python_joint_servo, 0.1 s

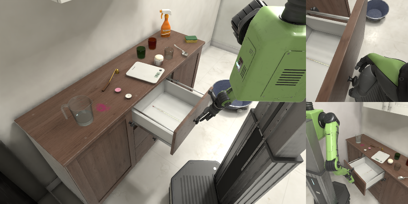R joints -49 17 88 -22 156, 101 -298 678, 70 28 -66, -42 -57 -70, 61, tips 15 9 124, 24 85 125, 6 85 126, -10 41 65. Torso joints 805. Camera 395 497 1625, 0 -70 -71, -100 -2 2
arm.servo_j([-0.857, 0.299, 1.535, -0.385, 2.729])
arm.gripper.move(0.061)
arm.move_thumb(0.015, 0.009, 0.124)
arm.move_index(0.024, 0.085, 0.125)
arm.move_middle(0.006, 0.085, 0.126)
arm.move_ring(-0.010, 0.041, 0.065)
torso.move(0.805)

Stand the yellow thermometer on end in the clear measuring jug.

arm.servo_j([-0.916, 0.338, 1.584, -0.378, 2.773])
arm.move_ring(-0.010, 0.041, 0.066)
